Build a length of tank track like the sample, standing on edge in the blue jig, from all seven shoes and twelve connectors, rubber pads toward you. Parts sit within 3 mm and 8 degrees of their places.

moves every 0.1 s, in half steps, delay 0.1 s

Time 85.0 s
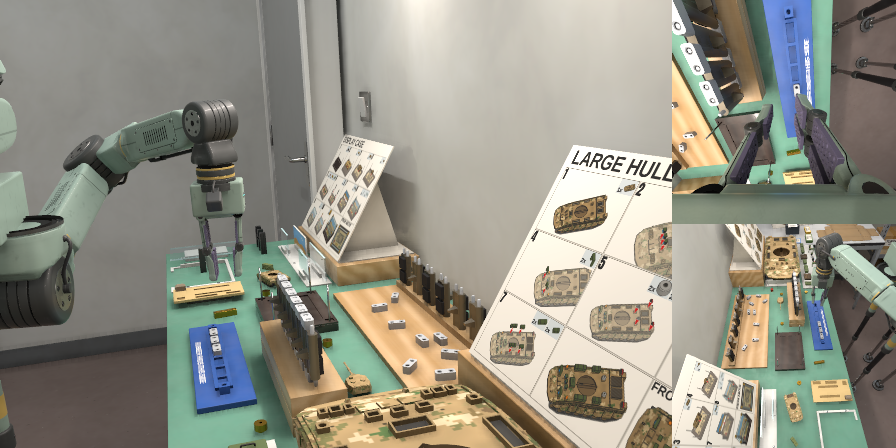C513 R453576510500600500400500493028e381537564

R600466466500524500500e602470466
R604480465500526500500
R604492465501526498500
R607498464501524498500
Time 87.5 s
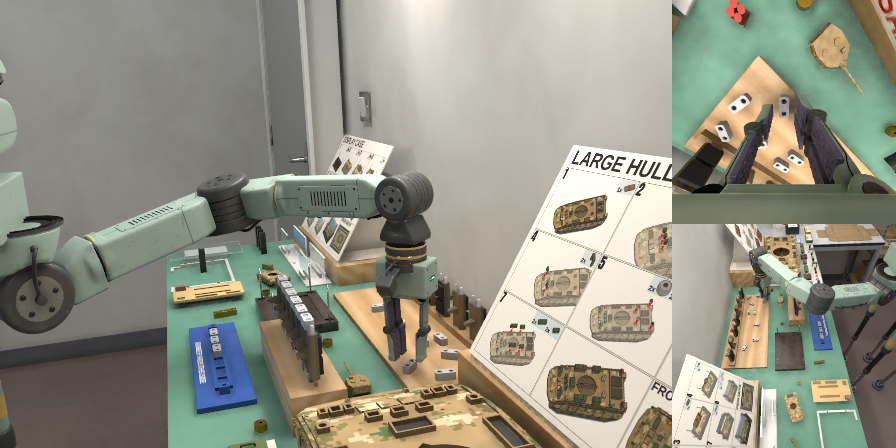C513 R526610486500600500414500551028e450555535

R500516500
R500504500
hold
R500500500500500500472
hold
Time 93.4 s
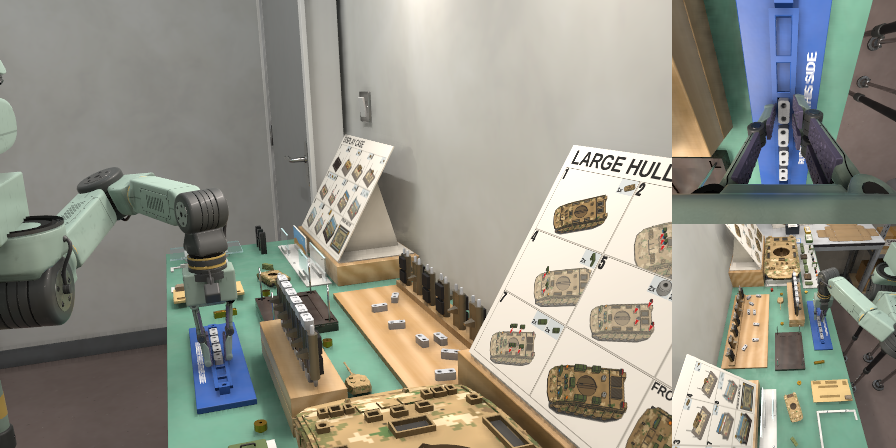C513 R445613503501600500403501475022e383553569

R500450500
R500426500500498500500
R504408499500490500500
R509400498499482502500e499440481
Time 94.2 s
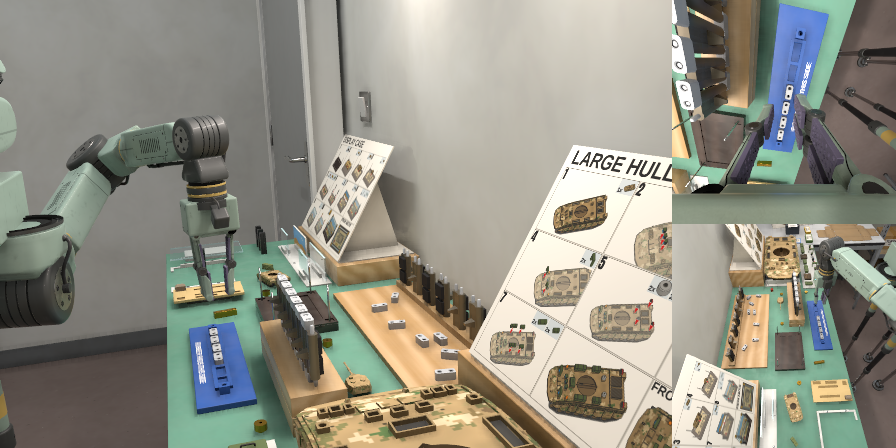C513 R451578502501600500412501452028e388534562

R587454475499460502500e596482471
R596470471500460500500e597486467
R601484470501458498500e596492463
R603496471501458498500e597504461
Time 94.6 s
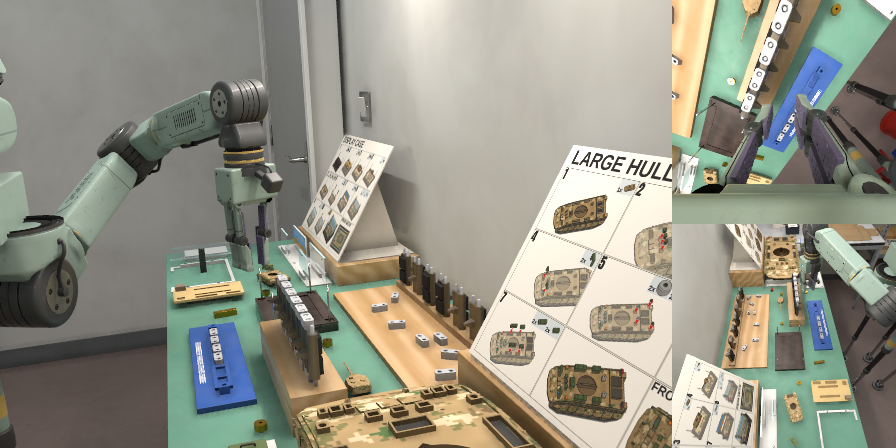C513 R470569496500600499430499429028e409531555

R603506469501458498500e595510459
R601514470500460500500e582504455
R598522472501460498500e573502451
R598528472502460499500e579524452
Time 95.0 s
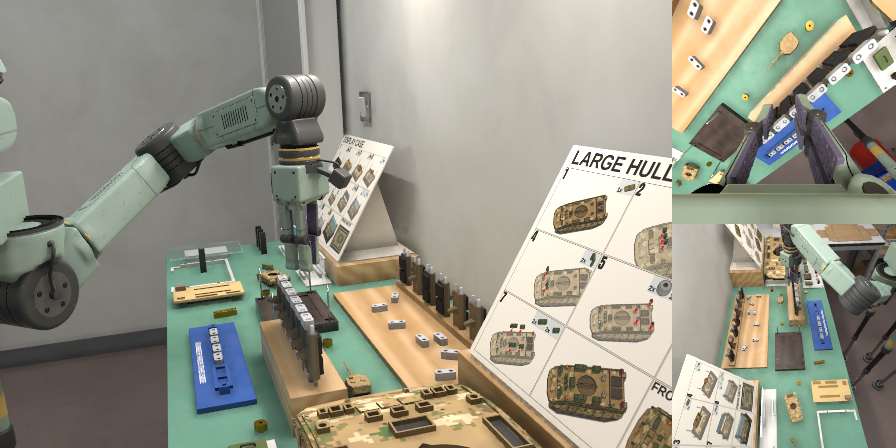C513 R492571490499600499455499411028e428532545

R598536472501458498500e579530452
R594542473501458498500e567522449
R592548472501460498500
R589554474501462496500
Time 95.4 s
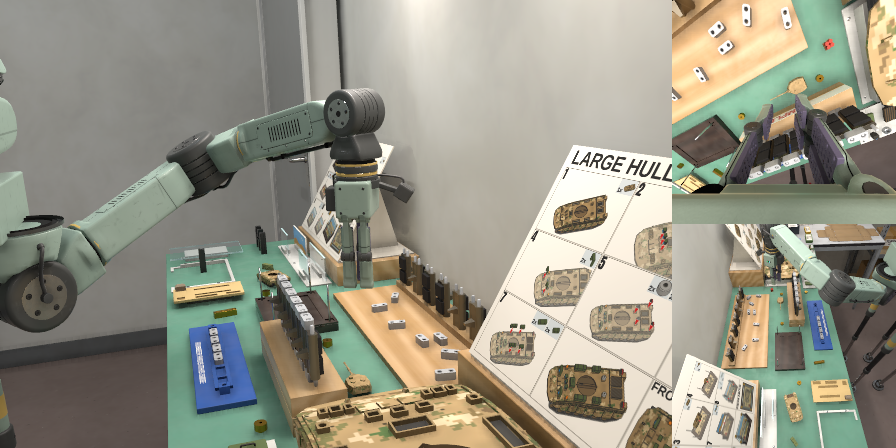C513 R511577485499600499481499402028e440537537

R585560475503468497500
R583566476501478498500
R573570480501488498500
R558576484
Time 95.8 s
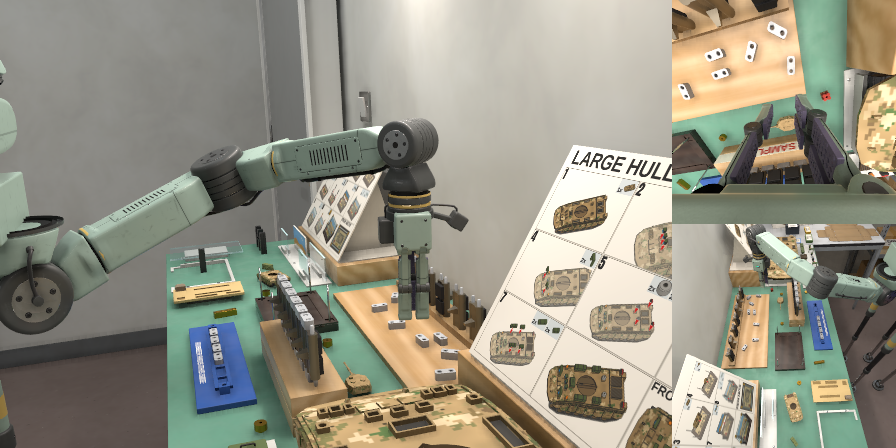C513 R529589479499600499504499400028e453543525

R538572487
R520558495
R506536500
R502514501
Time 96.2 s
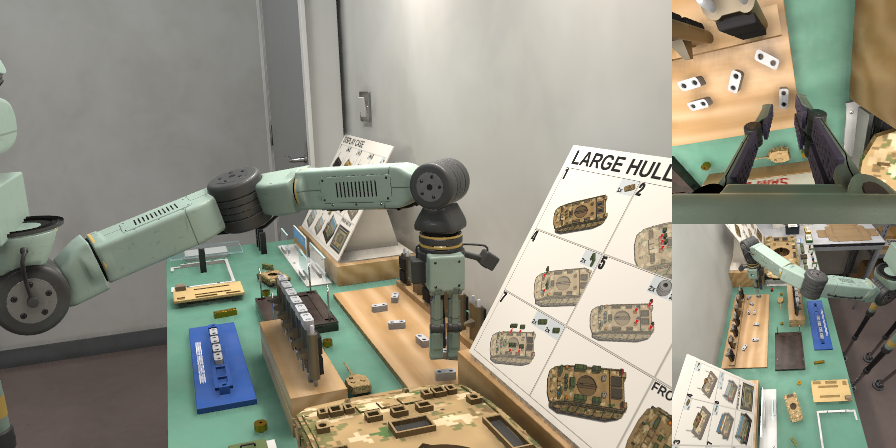C513 R538605477499600500506500400028e459552519

hold
hold
hold
hold
R502512499500498500500
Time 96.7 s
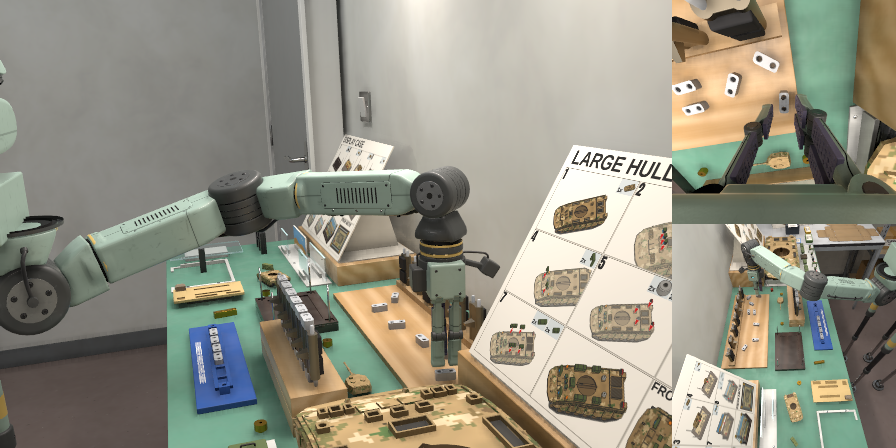C513 R538606477500600500506500400028e459552520

R504526499500496500500
R502532501
R500528500
R500516500
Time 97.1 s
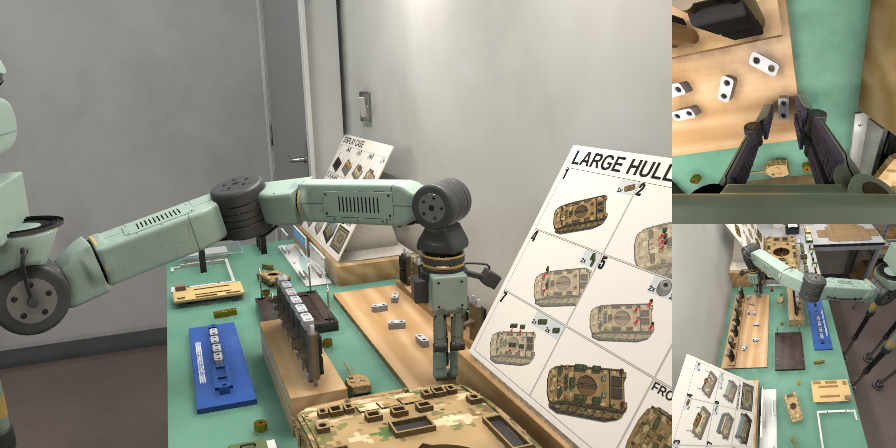C513 R539611477500600500507500400028e459555520

hold
hold
R500500500500500500472
hold
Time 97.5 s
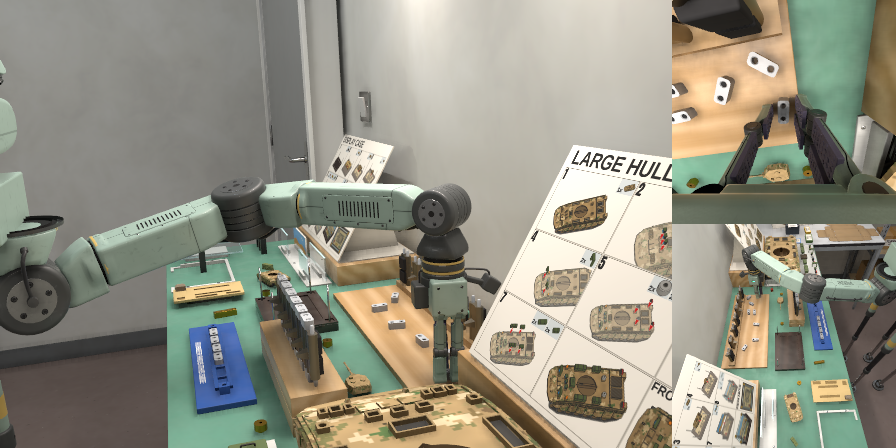C513 R539612477500600500507500400027e459555520

hold
hold
hold
hold
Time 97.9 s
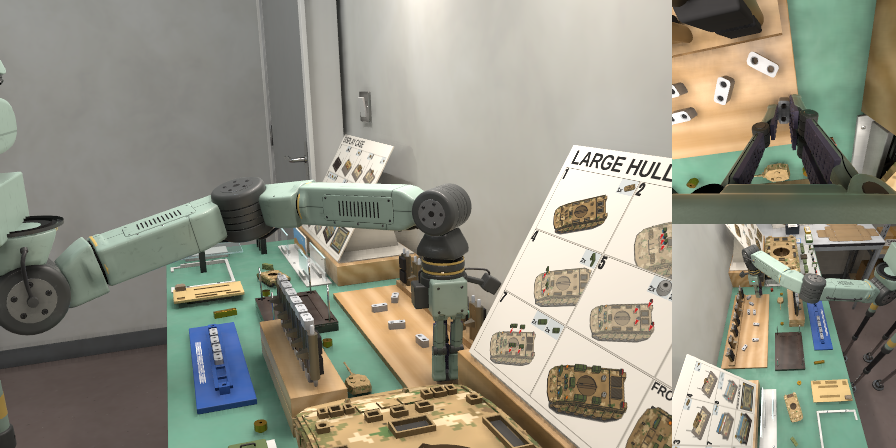C513 R539612477500600500507500400014e459555520

hold
hold
R500482500
R496460501
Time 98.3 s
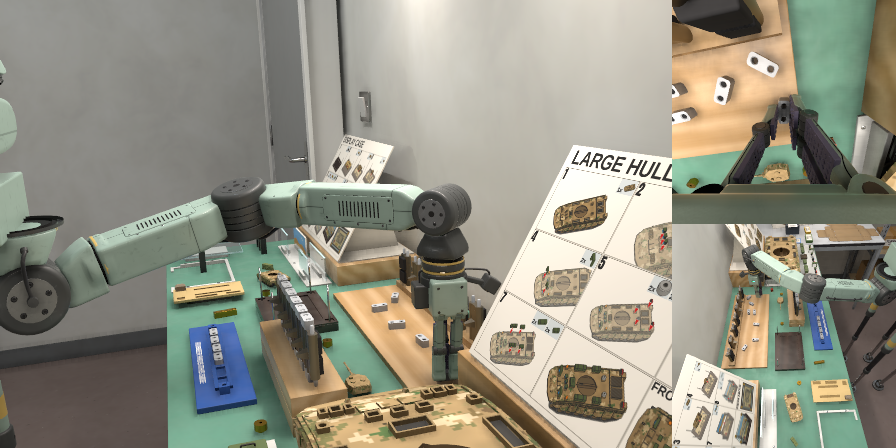C513 R539611477500600500507500400014e459554520

R481436503500502500500
R463424507500506500500
R443416512500518500500
R430422515499528502500
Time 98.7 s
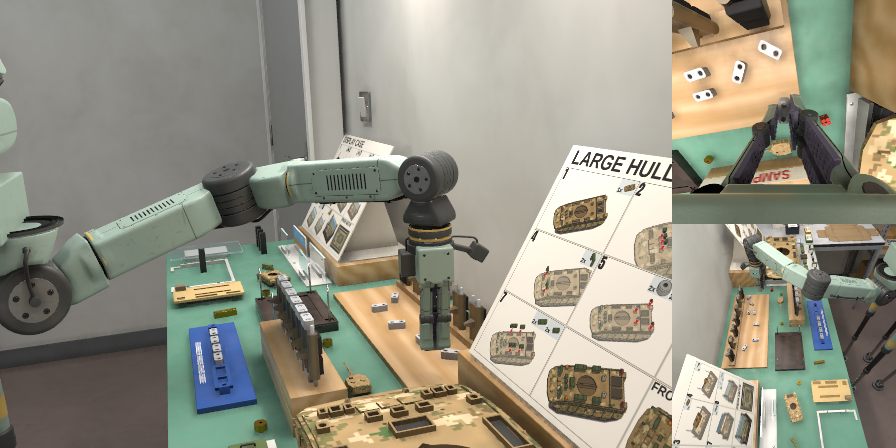C513 R531595478501600500501500400014e454546525

R424428515499536502500
R422432515499542502500
R415434515499546502500
R411438516499546502500
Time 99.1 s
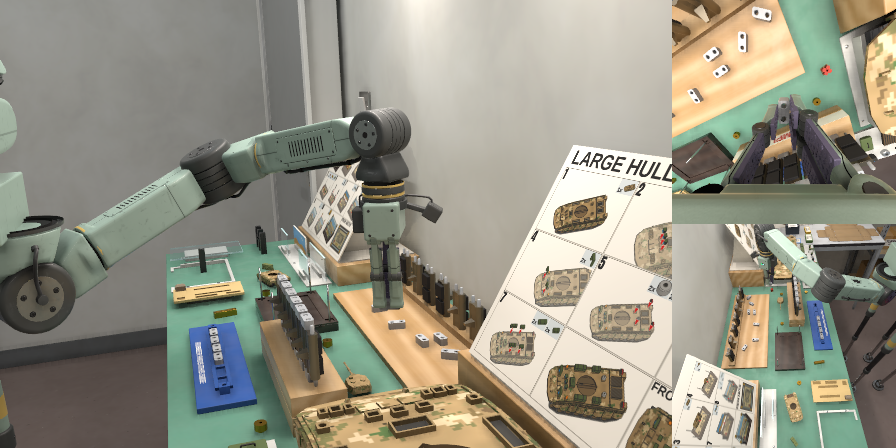C513 R516582481501600500475500403014e446539533

R409446518501544504500
R404456519501544504500
R400468519499544502500
R397480521499544502500
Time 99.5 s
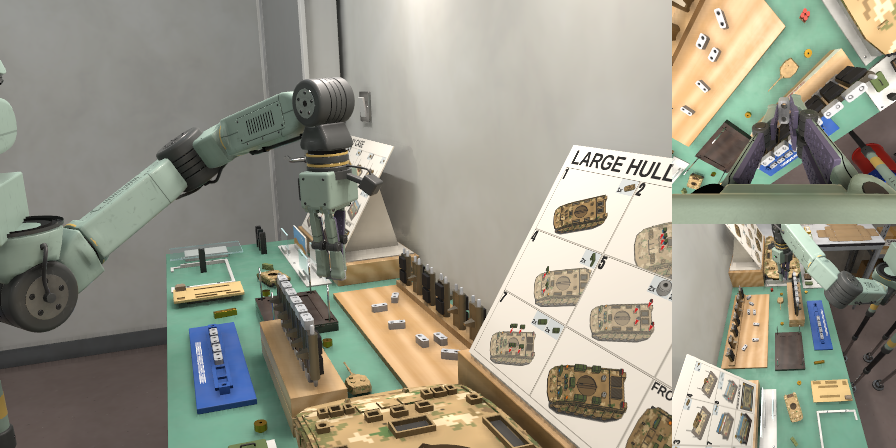C513 R493570485501600500441501419014e430535545

R396494520499546504500e447524552
R396510520499546504500e452536551
R400528519501544502500e448540550
R406544519501544502500e435526543
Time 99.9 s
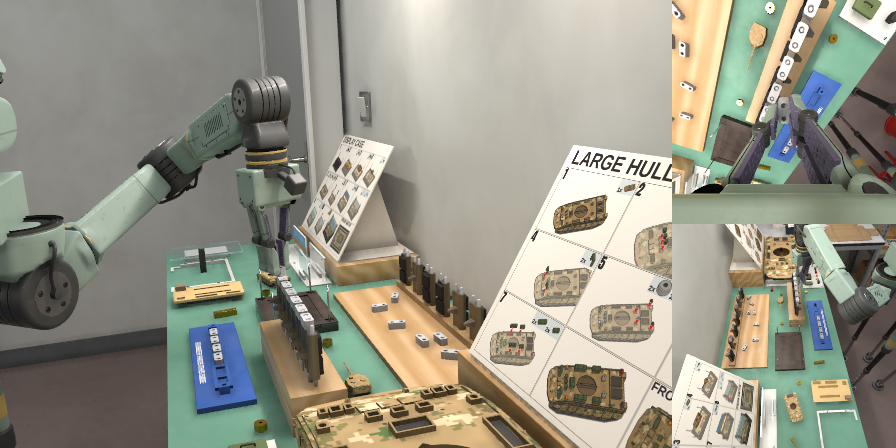C513 R473571489501600500420501440014e421539554

R415562515499544504500e434528541
R426576514499540504500e435526535
R441588512499532502500e444534531
R452592508499522502500
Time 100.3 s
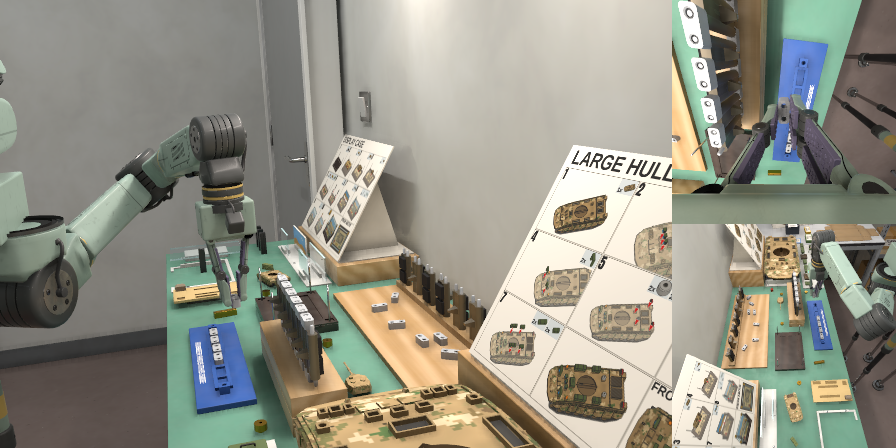C513 R454588492501600501405501470014e403547564

R466592506499512502500
R476586504
R487566503
R494548500
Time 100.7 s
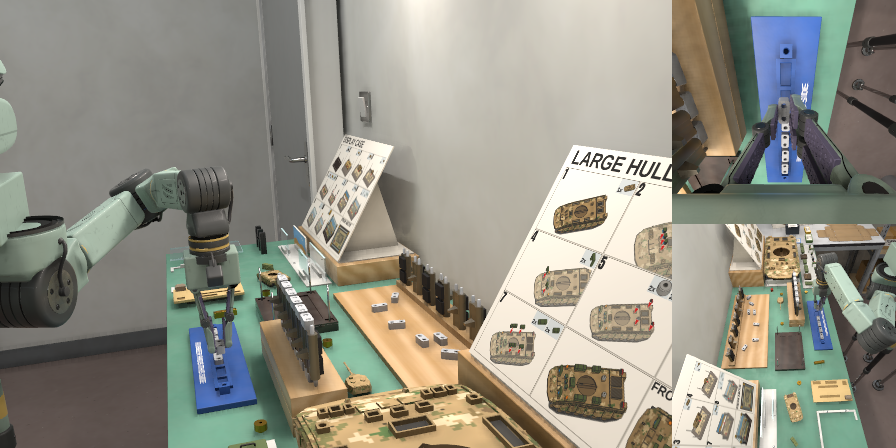C513 R448606493500600500403500475014e400557568

R500524500
hold
hold
hold
hold
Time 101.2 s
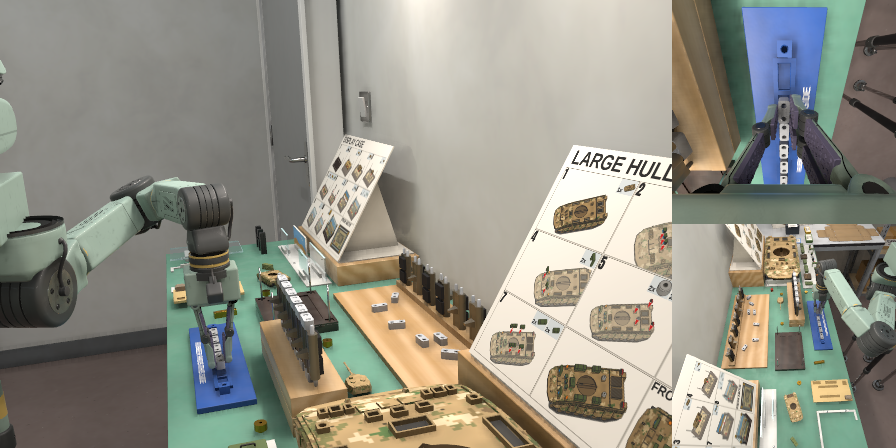C513 R448609493500600500403500475014e399559568

R498508499
R498516501499500498500
R498518501
R500516500
hold
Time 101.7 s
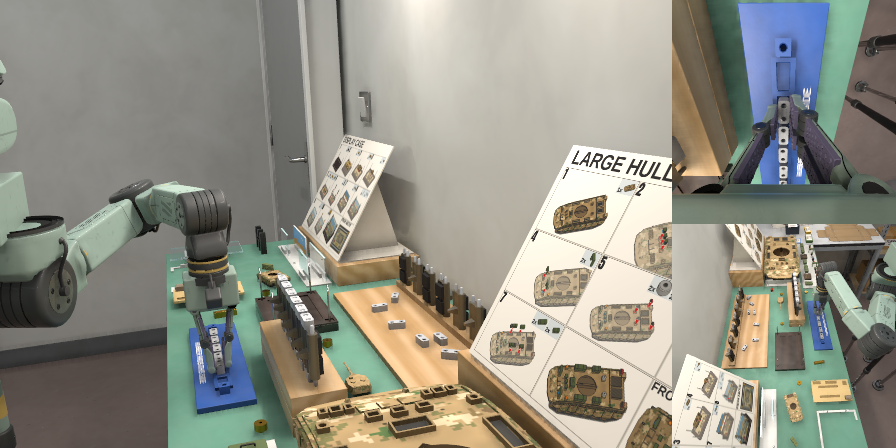C513 R448612494501600500403501475014e398560569

R500504500
hold
hold
R500504500500500500510
R500502500500500500508
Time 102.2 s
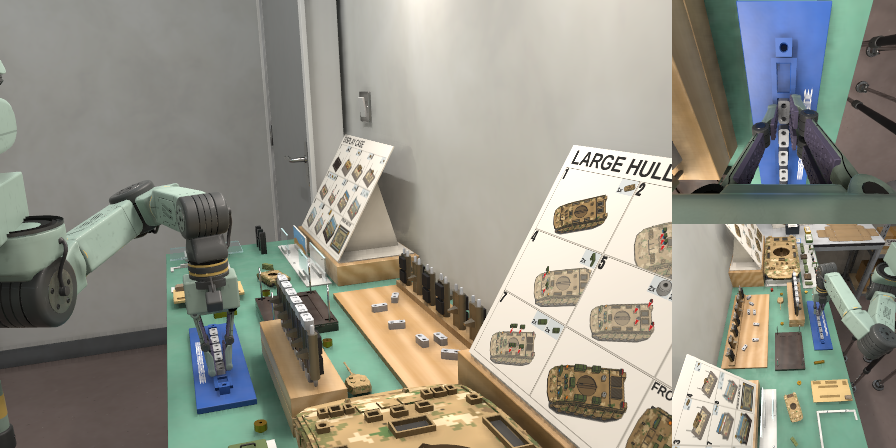C513 R448613493501600500403501475014e398561569

R500502500
hold
R498492499
R498476499
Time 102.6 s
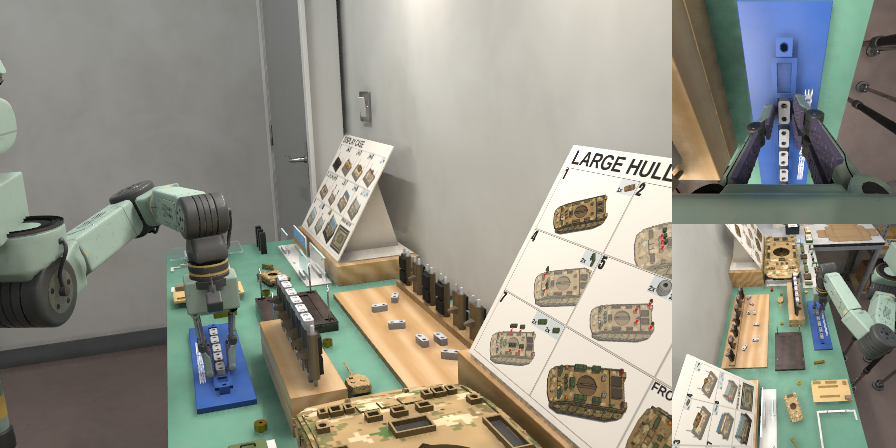C513 R448613493501600500403501475023e398561569

R500452500
R502424501
R504408501
R510400503
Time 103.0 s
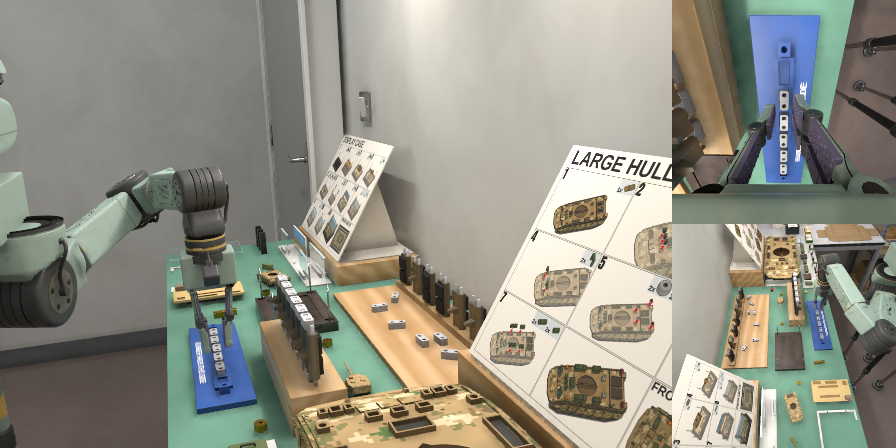C513 R448597494501600500403501474022e398553568

R524402504499498502506
R542408507
R563422510
R583440515502498501500
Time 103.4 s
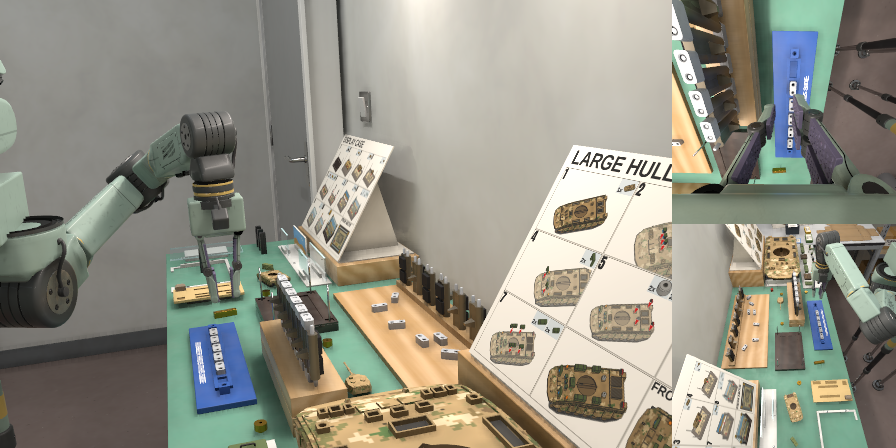C513 R457577495501600499404500474022e403544563

R592462518
R601478518
R604494521
R606504521501498498500
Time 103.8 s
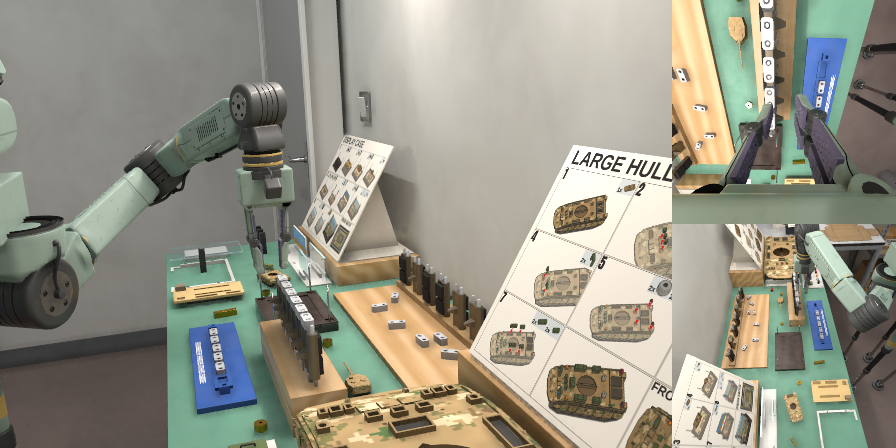C513 R478572499500600500404500473028e416541557

R605514519
R603522518501498498500
R602530520
R600536520501498498500
